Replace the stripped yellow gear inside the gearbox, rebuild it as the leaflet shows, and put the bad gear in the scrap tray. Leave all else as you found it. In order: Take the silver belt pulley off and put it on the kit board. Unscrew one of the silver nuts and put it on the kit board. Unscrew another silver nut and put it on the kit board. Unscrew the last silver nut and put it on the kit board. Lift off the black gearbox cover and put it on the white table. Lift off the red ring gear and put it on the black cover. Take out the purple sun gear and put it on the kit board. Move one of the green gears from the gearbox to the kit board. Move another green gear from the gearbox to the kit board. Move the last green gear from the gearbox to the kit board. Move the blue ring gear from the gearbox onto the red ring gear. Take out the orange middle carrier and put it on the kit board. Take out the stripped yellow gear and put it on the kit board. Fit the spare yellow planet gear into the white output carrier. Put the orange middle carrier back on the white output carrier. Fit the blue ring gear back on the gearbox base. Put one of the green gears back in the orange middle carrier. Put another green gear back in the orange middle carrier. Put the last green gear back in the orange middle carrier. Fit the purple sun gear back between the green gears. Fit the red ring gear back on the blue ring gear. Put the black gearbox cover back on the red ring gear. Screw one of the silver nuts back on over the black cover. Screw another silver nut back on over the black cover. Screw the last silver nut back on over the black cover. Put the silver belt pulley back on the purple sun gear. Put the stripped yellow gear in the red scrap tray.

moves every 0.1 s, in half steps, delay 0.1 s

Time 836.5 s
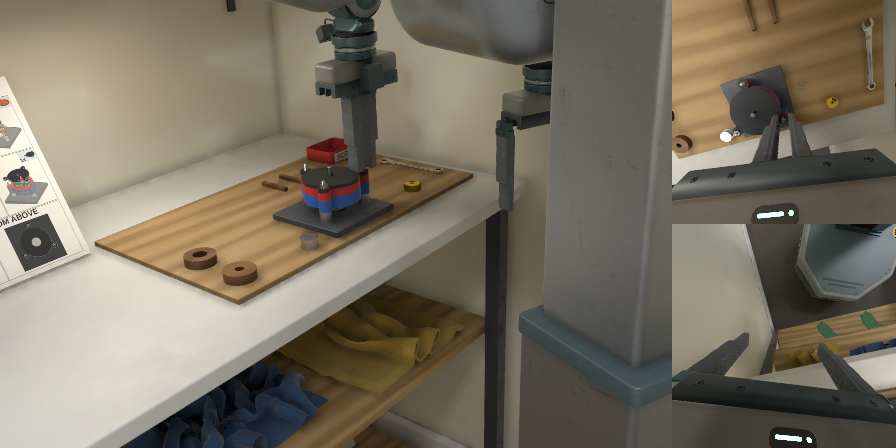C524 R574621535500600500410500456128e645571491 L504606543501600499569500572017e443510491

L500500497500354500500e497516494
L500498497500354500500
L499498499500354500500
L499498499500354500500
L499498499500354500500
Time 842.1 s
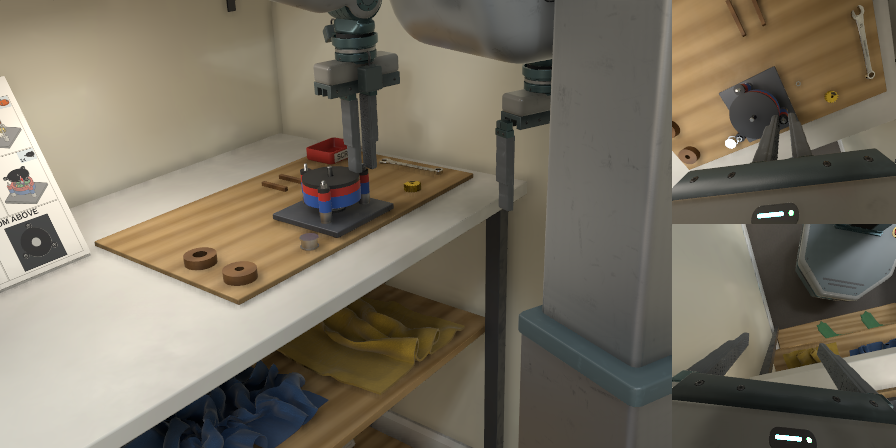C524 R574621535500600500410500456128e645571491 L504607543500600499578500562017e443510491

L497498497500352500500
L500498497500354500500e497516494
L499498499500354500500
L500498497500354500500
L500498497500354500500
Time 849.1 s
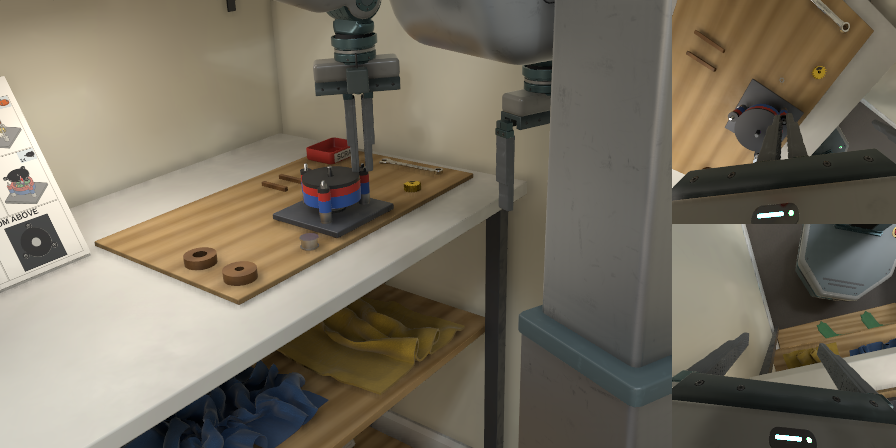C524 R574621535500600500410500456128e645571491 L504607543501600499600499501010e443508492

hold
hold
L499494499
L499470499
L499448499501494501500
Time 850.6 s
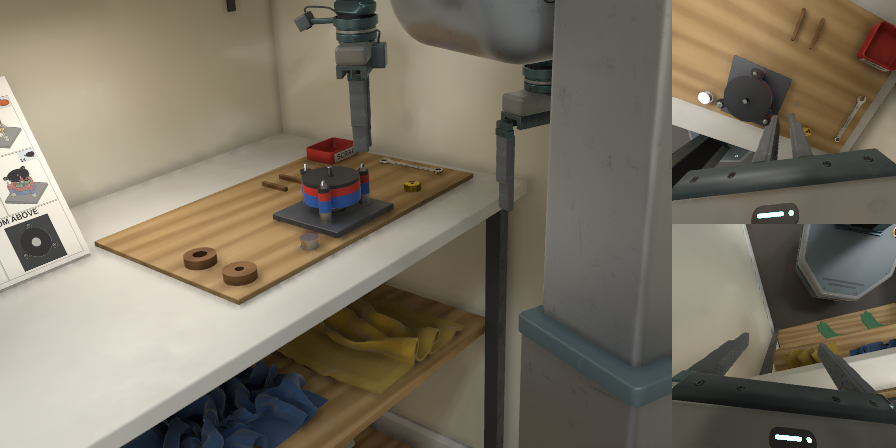C524 R574621535500600500410500456128e645571491 L505601554500600500510500600018e448509493

L502548528500376500500e544540503
L500578524500390500500e552558501
L501592518501412501500
L501584513501434501500
L500554506501462501500
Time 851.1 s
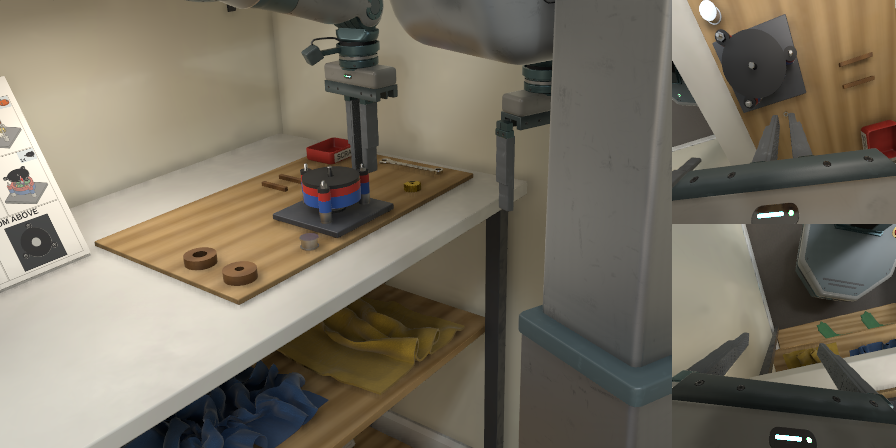C524 R574621535500600500410500456128e645571491 L505614560500600499434501575018e458518494

L501526501
L499506499503496500500
hold
hold
hold
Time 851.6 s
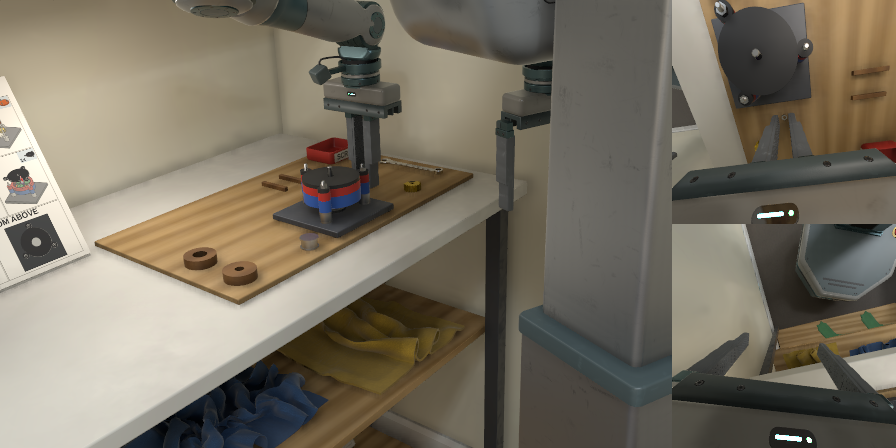C524 R574621535500600500410500456128e645571491 L505620560500600500425500567018e461523494

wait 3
L499512499500502500500
L497526497500506500500
L499526496
L500514497
hold
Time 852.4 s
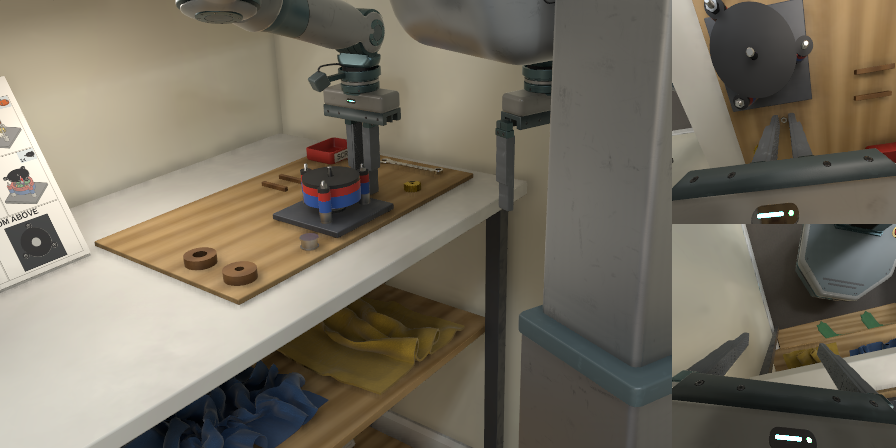C524 R574621535500600500410500456128e645571491 L505623560499600499427500568018e463525493

hold
hold
L500498497500500500489
hold
hold
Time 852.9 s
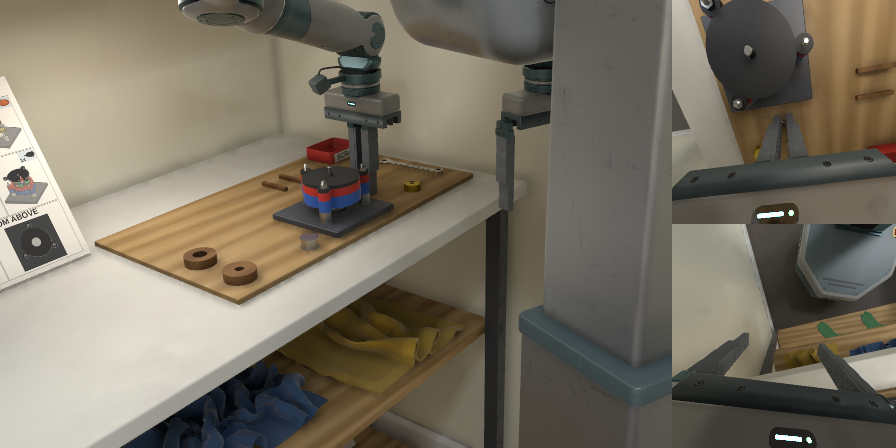C524 R574621535500600500410500456128e645571491 L505624560499600500427500569009e463525493

hold
L499498496500500500497
hold
hold
L499498499
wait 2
L500466497
L499432496501494499500
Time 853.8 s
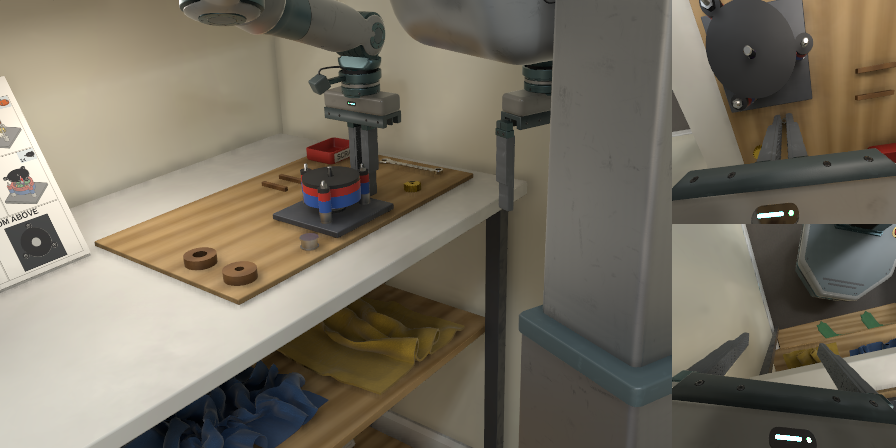C524 R574621535500600500410500456128e645571491 L505624560499600499427500569009e463525493

L488390492501466499500e447438508
L477376486501432499500e433426504
L465400480500396500500
L459442476499374499500
L456476473499362499500
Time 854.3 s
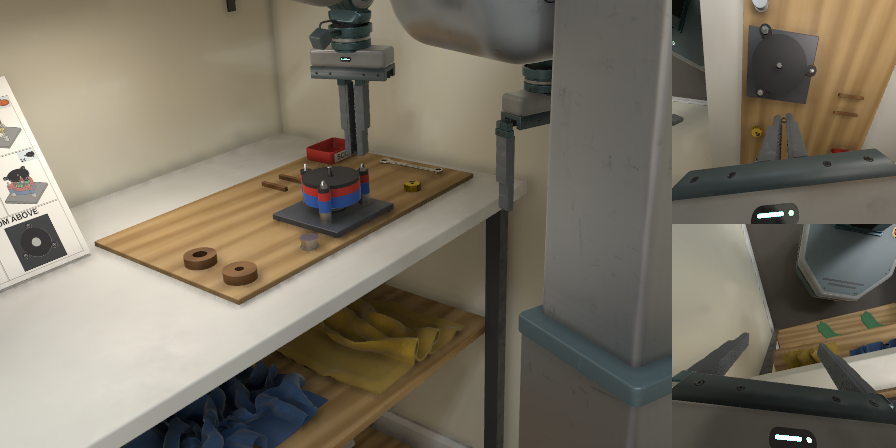C524 R574621535500600500410500456128e645571491 L502604558500600501406499535009e452514494

L454488474499358499500e456508478
L456490473500356500500e457510477
L454488474500356500500e457506477
L456490473500356500500e459512476
L454490474500356500500e460514474
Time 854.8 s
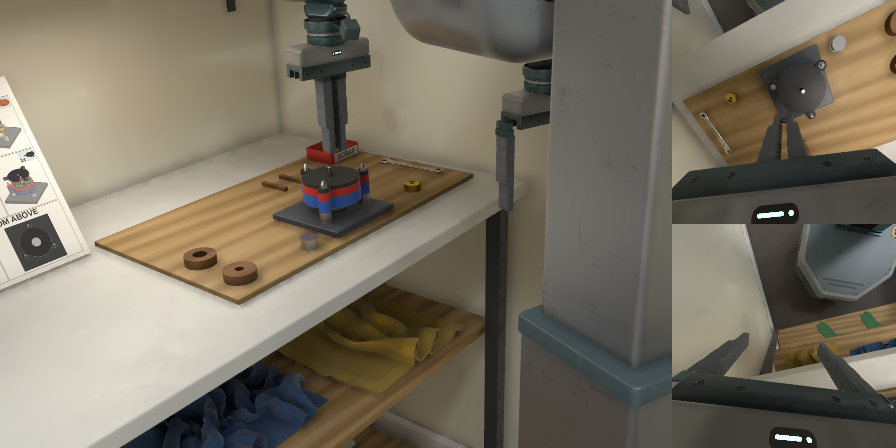C524 R574621535500600500410500456128e645571491 L492601554500600500422500437009e441515489

L454494474500356500500e462516473
L454498474500358500500e464518473
L459506476500368500500e470522473
L464514479500386500500e477522478
L478514485500424500500e488520484
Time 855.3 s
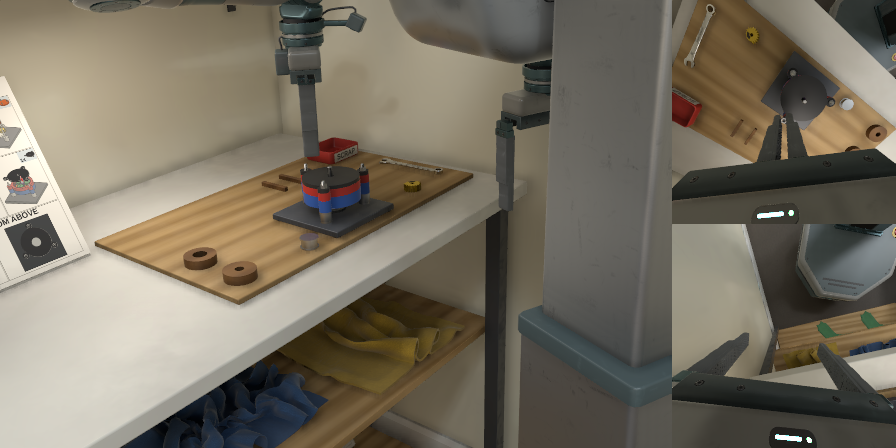C524 R574621535500600500410500456128e645571491 L483601549500600500513500401009e433518483

L488508492
L496500496500488500500
hold
hold
hold
L499498499
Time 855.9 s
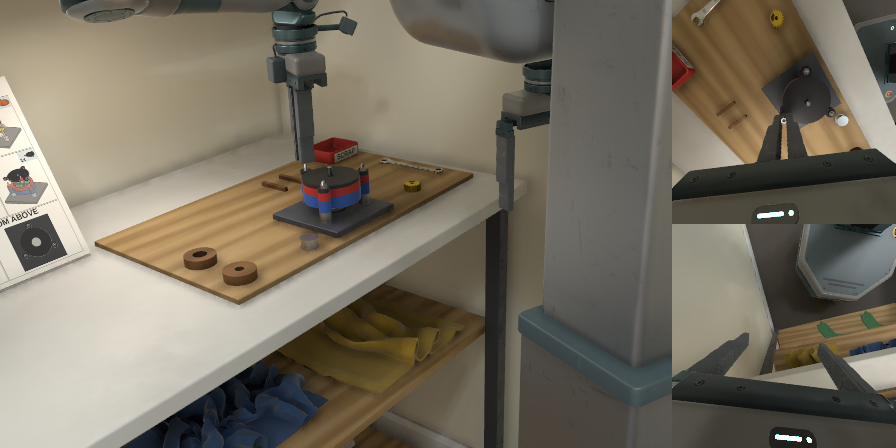C524 R574621535500600500410500456128e645571491 L481603548500600500537500407009e431520481

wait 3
L500498497500504500500
L500500497500512500500
L500502500500516500500
L500506500501514499500
L499508499501510499500
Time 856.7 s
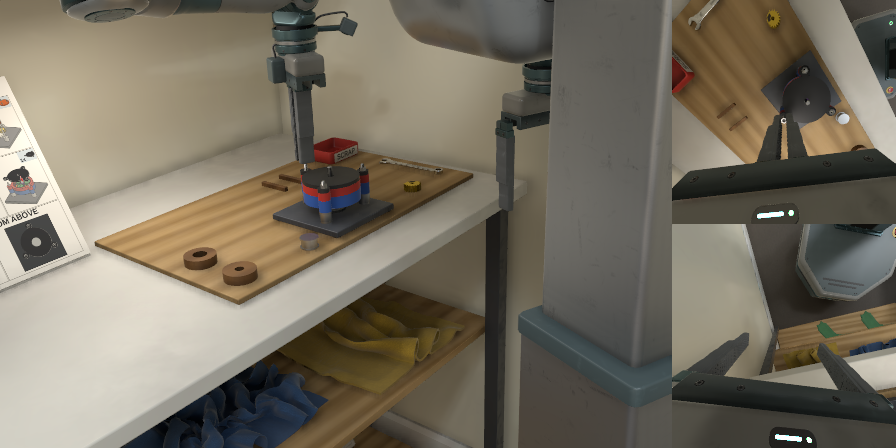C524 R574621535500600500410500456128e645571491 L481603548499600499532500405009e431520481

L500510497
L500510497
L500510497
L500508497
hold
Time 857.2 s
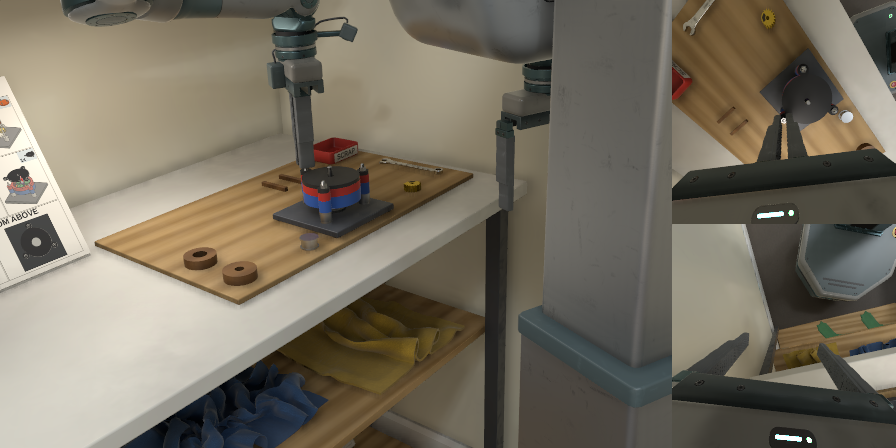C524 R574621535500600500410500456128e645571491 L481605548500600500528500404009e431521481

hold
L499500499501546499500
L499500499501594499500e498482507
L499500499500632500500
L500500497500644500500
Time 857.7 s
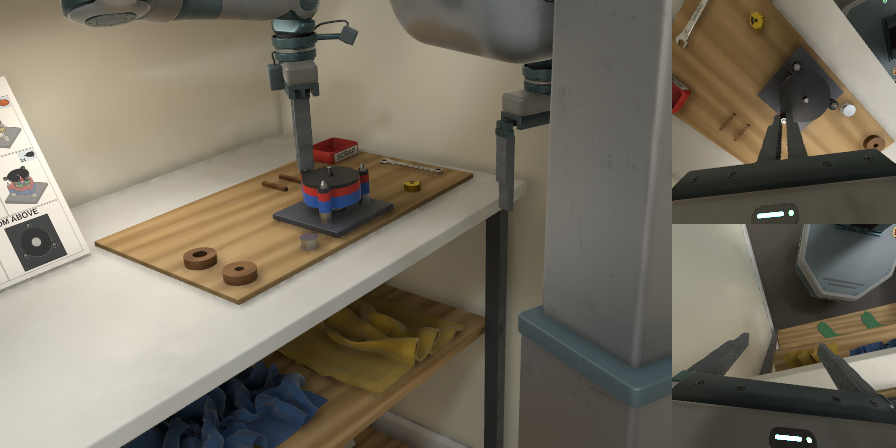C524 R574621535500600500410500456128e645571491 L481606548500600500508500400009e431521481

L500500497500646500500
L500500497500648500500e502482509
L500500497501646499500
L500500497500646500500
L500500497500646500500e505482509
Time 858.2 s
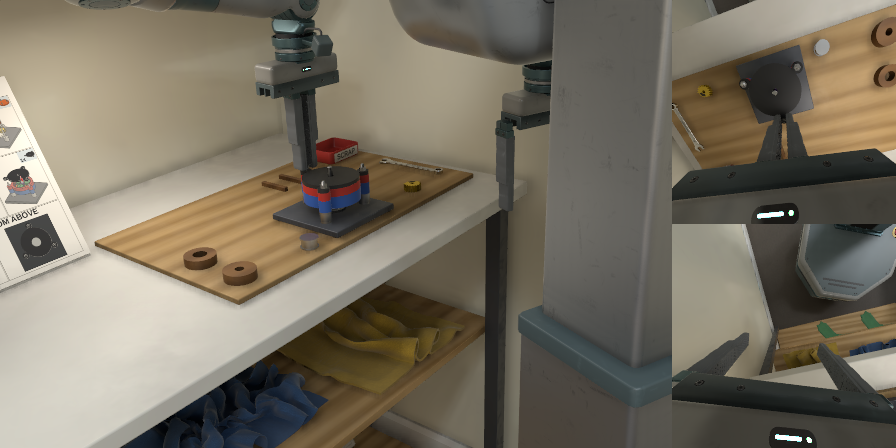C524 R574621535500600500410500456128e645571491 L481606548500600500417500444009e431516482

L500498497501648501500
L500498497500648500500
L499498499500646500500e505484509
L499498499500646500500
L499498499501646499500
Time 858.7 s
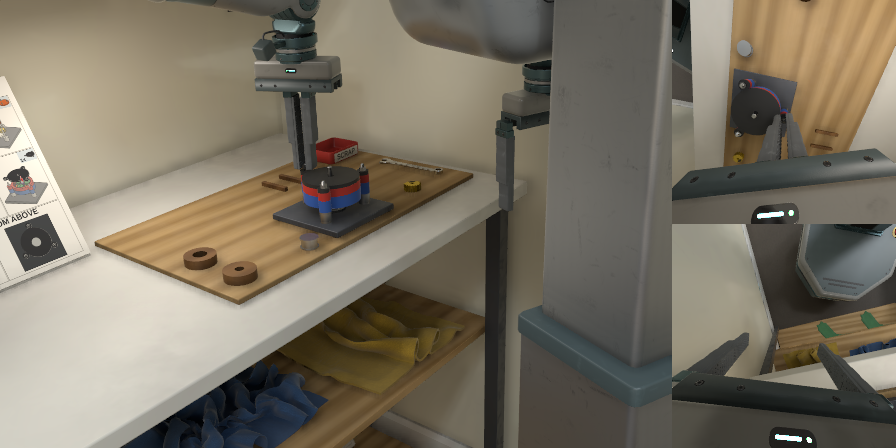C524 R574621535500600500410500456128e645571491 L481606548500600499411500546009e431513484

L499498499501646499500e504486507
L499498499500646500500
L499498499501646501500
L499498499501646501500
L499498499500646500500e504490504
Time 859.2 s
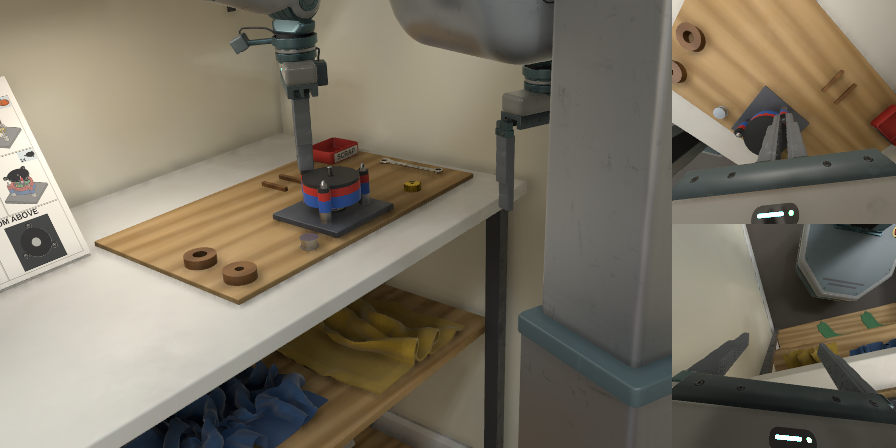C524 R574621535500600500410500456128e645571491 L481606548500600499497501600009e432510485

L499498499500646500500
L499498499500646500500
L499498499501646499500e504492504
L499498499501648499500
L499498499501648499500
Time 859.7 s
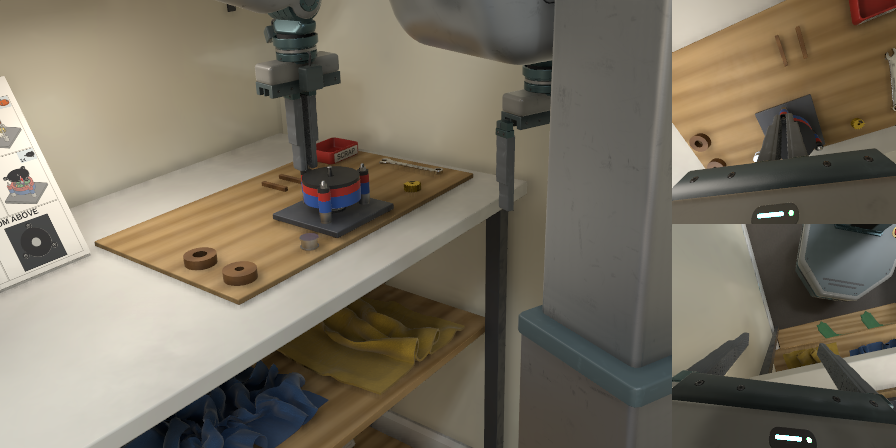C524 R574621535500600500410500456128e645571491 L481606548500600500586501551009e432508486

L499498499501640501500e505494506
L499498499501570501500
L499498499500478500508
L499498499500400500500e503506500
L500498497500364500500
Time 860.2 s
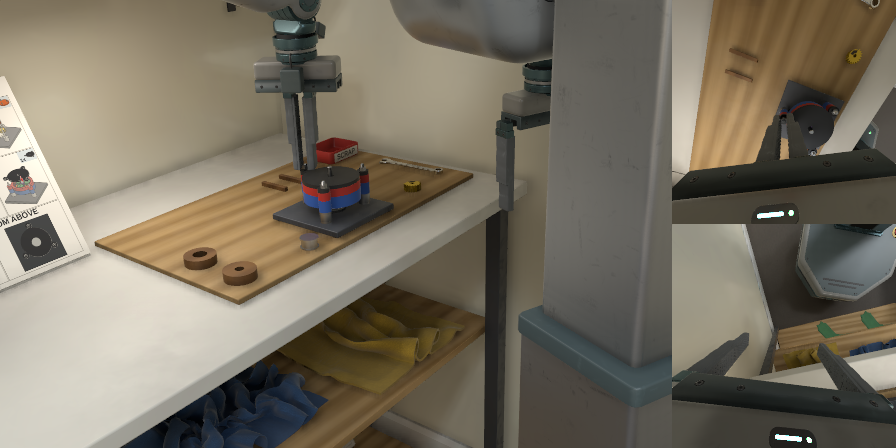C524 R574621535500600500410500456128e645571491 L481606548500600500598500482018e432506486

L500498497500354500500e504506502
L502498496500354500500
L500498497500354500500
L499498496500354500500e501512499
L499498496500352500500
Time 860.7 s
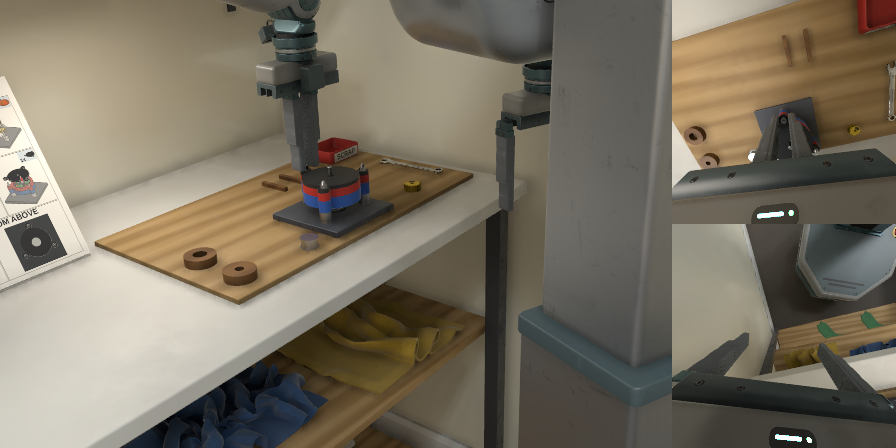C524 R574621535500600500410500456128e645571491 L481606548500600500567500574017e432508485

L499498499500352500500
L500498497500354500500e503516497
L499498499500354500500
L499498496500354500500e501510499
L500498497500354500500
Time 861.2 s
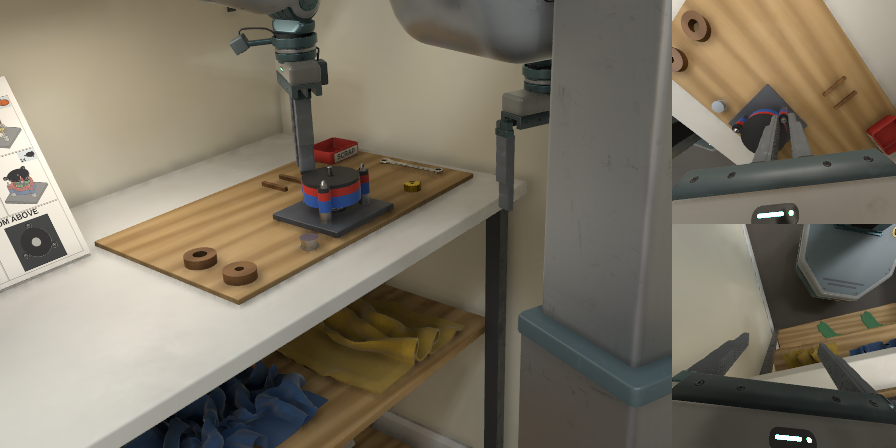C524 R574621535500600500410500456128e645570491 L481606548500600500467500594017e431511484

L500498497500354500500
L500498497500354500500e503516497
L500498497500354500500
L500498497500354500500
L500500497500352500500e503516497
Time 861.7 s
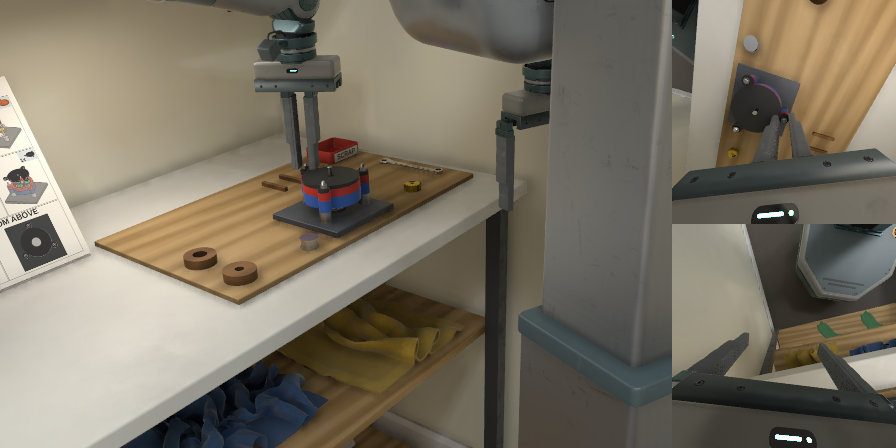C524 R574621535500600500410500456128e645571491 L481606548500600500401500516017e431513483

L499498499500352500500
L499498499500354500500
L500498497500354500500
L499498496500354500500e503522494
L500498497500354500500
